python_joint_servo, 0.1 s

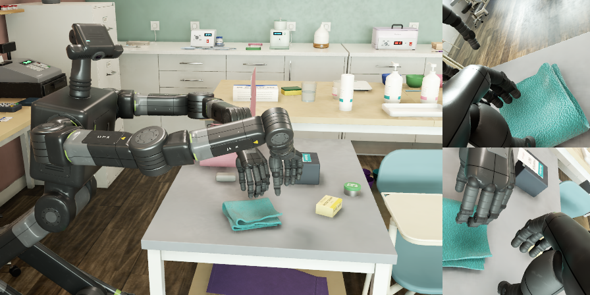R joints 103 21 -70 30 108 -88 -70, 679 -200 133, 5 1 -100, 18 98 1, 50, tips 15 14 124, 21 79 125, 4 80 125, -13 80 122, -28 82 109. L joints 98 12 -84 75 88 -51 -2, 585 -106 73, 5 -11 -99, -44 89 -12, 56, tips 15 -11 124, 21 -82 125, 4 -83 125, -13 -83 122, -28 -85 109. Torso joints 185. Base. Camera 683 -1405 651, -13 94 -32, 99 13 -1
right.servo_j([1.797, 0.372, -1.216, 0.526, 1.879, -1.544, -1.214])
right.gripper.move(0.050)
right.move_thumb(0.015, 0.014, 0.124)
right.move_index(0.021, 0.079, 0.125)
right.move_middle(0.004, 0.080, 0.125)
right.move_ring(-0.013, 0.080, 0.122)
right.move_little(-0.028, 0.082, 0.109)
left.servo_j([1.703, 0.214, -1.461, 1.302, 1.544, -0.891, -0.036])
left.gripper.move(0.056)
left.move_thumb(0.015, -0.011, 0.124)
left.move_index(0.021, -0.082, 0.125)
left.move_middle(0.004, -0.083, 0.125)
left.move_ring(-0.013, -0.083, 0.122)
left.move_little(-0.028, -0.085, 0.109)
torso.move(0.185)
base.move(0.000, 0.000, 0.000)

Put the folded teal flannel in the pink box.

right.servo_j([1.797, 0.373, -1.216, 0.528, 1.879, -1.543, -1.213])
right.gripper.move(0.051)
right.move_middle(0.004, 0.080, 0.126)
right.move_little(-0.028, 0.083, 0.109)
left.servo_j([1.687, 0.224, -1.459, 1.309, 1.550, -0.888, -0.064])
left.move_little(-0.027, -0.084, 0.109)
